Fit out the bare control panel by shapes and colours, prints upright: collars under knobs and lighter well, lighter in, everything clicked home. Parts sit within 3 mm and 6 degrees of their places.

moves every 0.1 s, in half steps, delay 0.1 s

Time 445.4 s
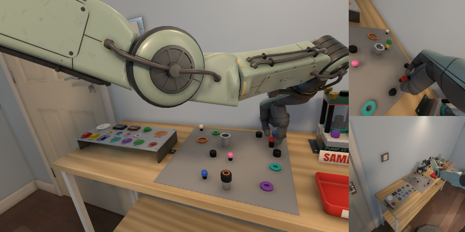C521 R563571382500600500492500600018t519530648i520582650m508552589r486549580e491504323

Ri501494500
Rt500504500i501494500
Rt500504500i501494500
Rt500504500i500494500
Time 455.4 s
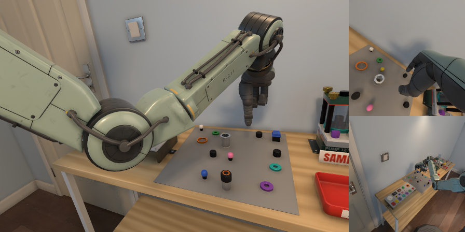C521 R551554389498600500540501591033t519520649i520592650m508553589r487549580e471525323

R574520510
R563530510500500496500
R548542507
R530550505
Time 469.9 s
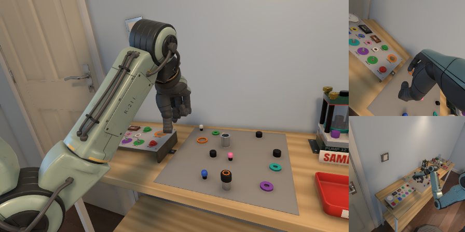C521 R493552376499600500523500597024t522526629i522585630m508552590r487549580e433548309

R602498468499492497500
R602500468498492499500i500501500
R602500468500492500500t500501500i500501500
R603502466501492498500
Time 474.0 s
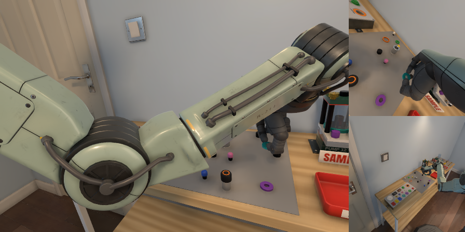C521 R547563359501600500509500600010t522535629i524574631m508553578r487550570e469531308

R401486538499508502500
R398496539501508503500
R398500539501508503500
R398502539501508503500
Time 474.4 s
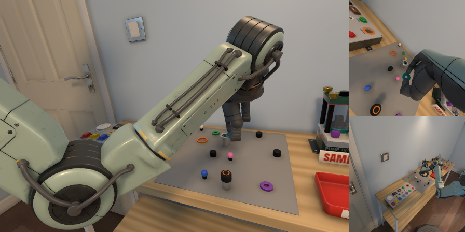C521 R526558367501600500515500599010t522535629i524574631m508554578r487550569e454540310

R400502537500510500500
R400502537500510500500
R400500537501510503500
R400500537501510503500
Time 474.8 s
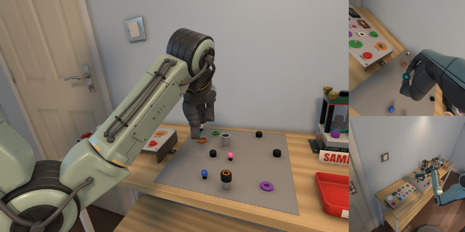C521 R503558375501600500523500597010t522535629i524574631m508554578r487550569e438547309

R400500537500510500500
R400500537500510500500
R400500537502510501500
R400502537501510503500
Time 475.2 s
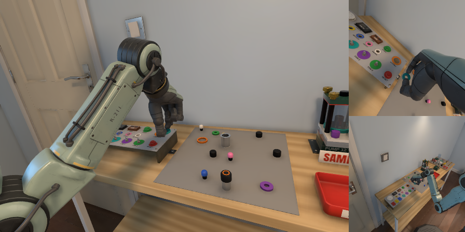C521 R481558384501600499531500595010t522535629i524574631m508554578r487550569e424550306

R402500537501508503500
R402500537502508501500
R402500537502508501500
R403502535500506500500
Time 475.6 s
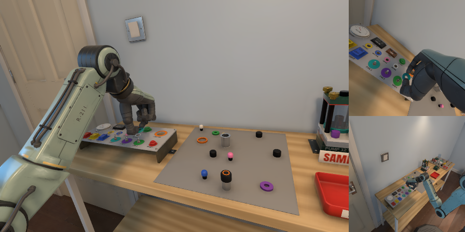C521 R459558392501600500538500593010t522535629i524574631m508554578r487550569e416551303

R414500533500504500500
R428502527501504503500
R449510520
R476520511
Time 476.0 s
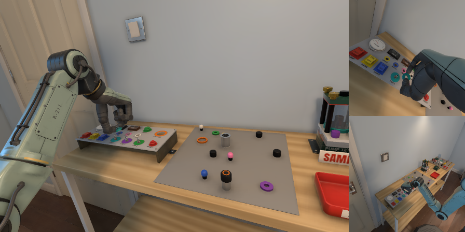C521 R440559400501600500542500591010t522535629i524574631m508554578r487550569e412551303

R493520503
hold
hold
R500500500
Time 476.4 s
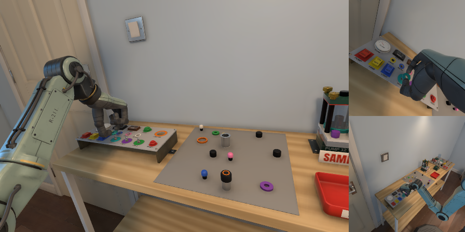C521 R437562401500600500542500591010t522535629i524574631m508554578r487550569e412552302

hold
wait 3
R502502501502500511500
R503504502505500522500
R504502500505500525500
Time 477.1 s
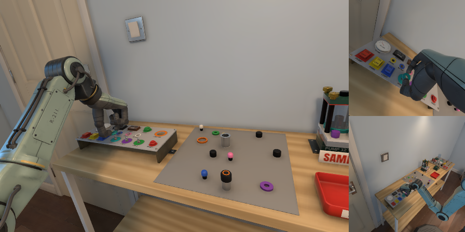C521 R437562401496600501542501591010t522535629i524574631m508554578r487550569e412552302

R504500500505500525500
R502500501504500517500
hold
hold
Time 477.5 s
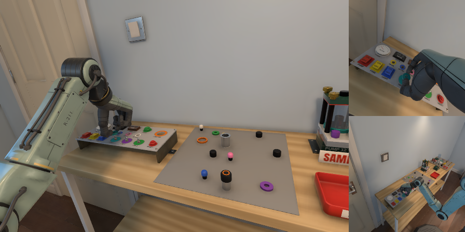C521 R437562401480598504541505591010t522535629i524574631m508554578r487550569e413552302

hold
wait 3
R500502500
R500504500
R500506500499500502500
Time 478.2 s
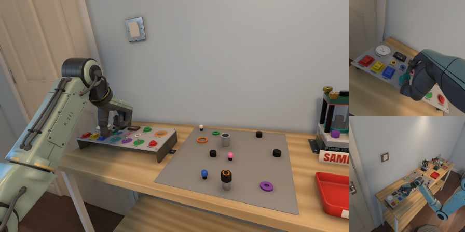C521 R437563402480598504541505591010t522535629i524574631m508554578r487550569e413552302

R500508500
R500510500
R501512498
R501510498
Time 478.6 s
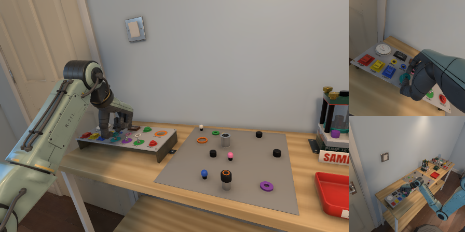C521 R437564402479598504541505591010t522535629i524574631m508554578r487550569e413552301

R500510500
R500510500
R500510500
R500508500
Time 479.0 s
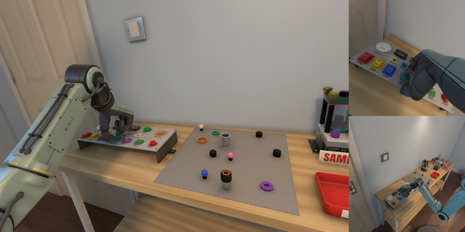C521 R437567401479598504541505591010t522535629i524574631m508554578r487550569e412552300

hold
hold
Rt501503498i500496498r500501500
hold
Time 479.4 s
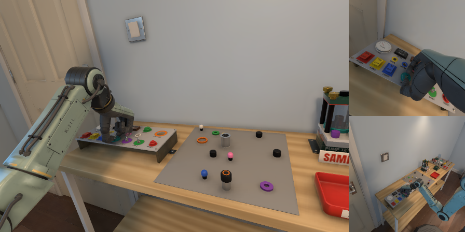C521 R437568401479598504541505591010t522535629i524574631m508554578r487550569e412552299

hold
Rt500501499i500498499
R500498500t499500500i501500500r500499500
Rt499499500i500501500
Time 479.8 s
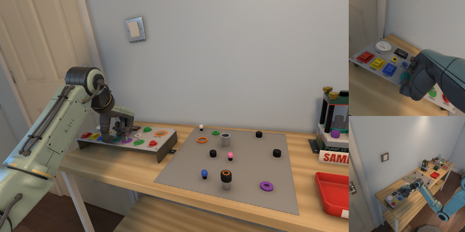C521 R437568401479598504541505591010t523535629i524575631m508554578r487551569e412552299

hold
Rt500498500i499503500m500500502r500500502
R500496500t500495500i499506500m500499506r500499505
R500476500t500492500i499509499m500499508r500499507
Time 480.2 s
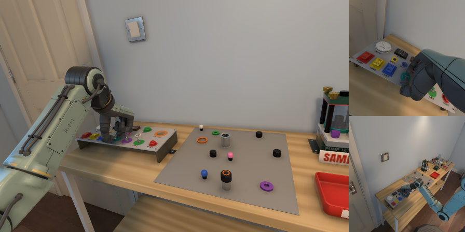C521 R437568401479598504541505591012t522534629i524576631m508554579r487550570e412552300

R504454498t500494500m500500507r500499506
R526442486498500499500t500498500m500500505r500500505
R550442470i500501500r500500503
R572462459499500497500
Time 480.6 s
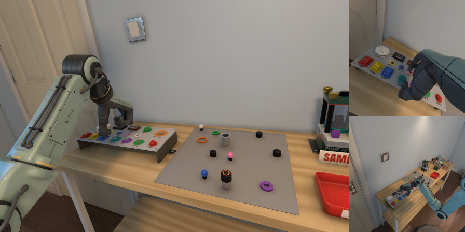C521 R439559400480598504542505591023t522527629i523585630m508553588r487549578e414551304

R588486449499500494500m500500501
R594498447
R594500447499500494500
R594500447497500493500
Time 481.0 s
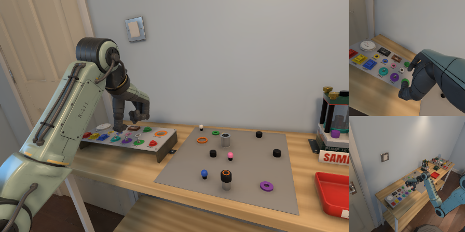C521 R457554390482598504542504591022t522527629i523585630m508552589r487549579e418551305

R592500446497500493500
R594500444498500492500
R592500446497500491500
R591500447497500491500
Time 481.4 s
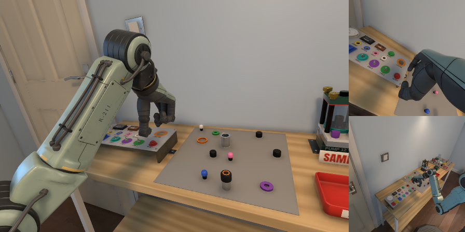C521 R478554377487599503542503591022t522527629i523585630m508552590r487549579e424550304

R593500448498502492500
R594500447497502493500
R594500447497500493500
R592500446498500492500
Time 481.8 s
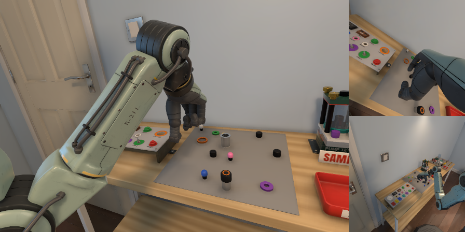C521 R498554365492600502542502591022t522527629i523585630m508552590r487549579e434548305

R592500446498500492500
R591504447498500492500
R591510447
R589522448499500494500
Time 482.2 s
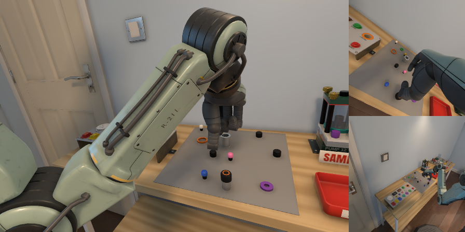C521 R519554353497600501542501591022t522527629i523585630m508552590r487549579e445545303

R584538452499502494500
R567560463
R549574472498500496500
R526576486
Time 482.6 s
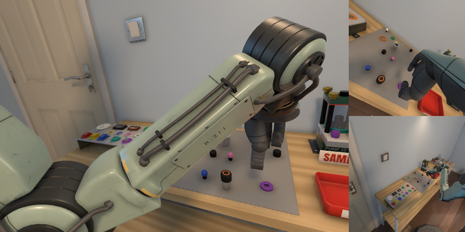C521 R537563342499600501542500591022t522527629i523585630m508552590r487549579e453542300

R508570495
R500554500
R499538502
R499518502
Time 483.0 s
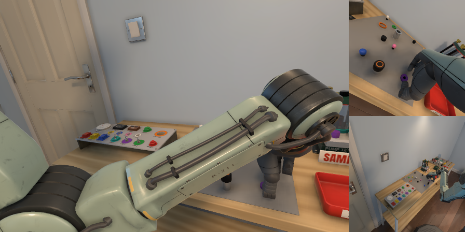C521 R541578340499600500542501591022t522527629i523585630m508552590r487549579e451543299

hold
hold
hold
R500500500
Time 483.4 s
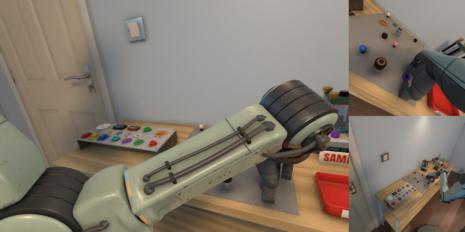C521 R541580340500600500542500591022t522527629i523585630m508552590r487549579e450543299

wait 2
R500502500t500504500i500497501
R501504498t500505500i501495501
Ri501495500
R500502500t500503500i501495500
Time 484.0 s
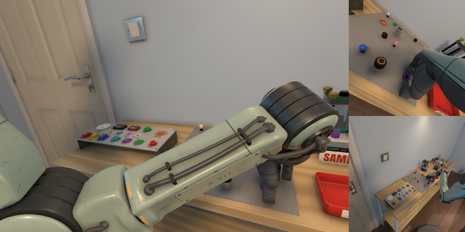C521 R541580340500600500542500591017t522531629i523581631m508552590r487549579e450543299

Ri500495500
Rt500502500i500495500
Rt499503500i500495500
Rt500499499i500499499
